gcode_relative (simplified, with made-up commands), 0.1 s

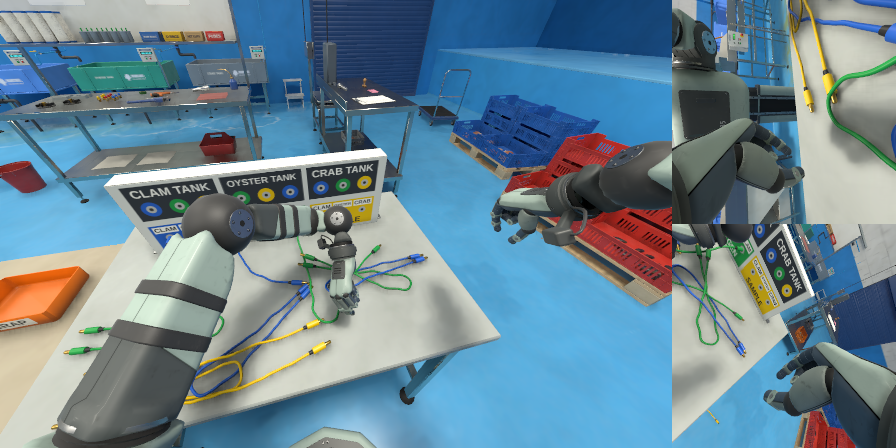R 479 -276 1075, 8 -18 -98, 91 42 -1, 10, tips 13 23 105, 13 56 105, 5 37 63, -8 34 55. L 407 -2 879, -18 -51 -84, 96 -28 -3, 11, tips 13 -23 104, 13 -56 105, 6 -36 62, -9 -34 55. Base. Head 7 41. Camera 137 7 1369, 74 9 -66, 12 -99 0

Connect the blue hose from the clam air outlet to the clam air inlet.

T1 G91 G1 X0.0 Y0.0 Z0.0 A0.0 B0.0 C0.0 S9.8
T2 G91 G1 X0.0 Y0.0 Z0.0 A0.0 B0.0 C0.0 S11.0
M100 (base) 8.5 -1.5 3.1
